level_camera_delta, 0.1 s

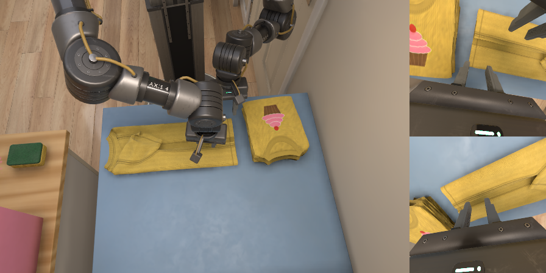R -4 836 338, 0 100 8, -100 0 9, 31. L 60 825 442, 2 97 -25, -100 0 -8, 37. Camera 1687, -1 92 40, 100 1 0

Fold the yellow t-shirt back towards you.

R537494491501483499500 L500500500500500500500
